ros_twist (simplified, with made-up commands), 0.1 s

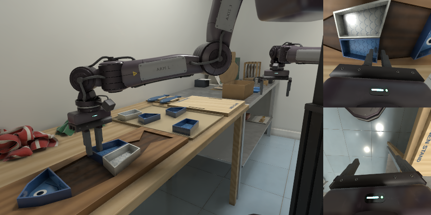R 392 -245 109, 0 0 -100, 68 73 0, 110. L 109 652 52, 0 0 -100, -57 82 0, 22. Base. Camera -477 589 314, 94 -24 -25, -25 -97 -3

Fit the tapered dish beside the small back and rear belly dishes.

right_twist: {linear: {x: 0.000, y: 0.000, z: 0.000}, angular: {x: 0.00, y: 0.00, z: 0.00}}
right_gripper: {position: 0.110}
left_twist: {linear: {x: 0.092, y: -0.051, z: 0.085}, angular: {x: -0.06, y: -0.03, z: -0.08}}
left_gripper: {position: 0.022}
cmd_vel: {linear: {x: 0.000, y: 0.000}, angular: {z: 0.00}}
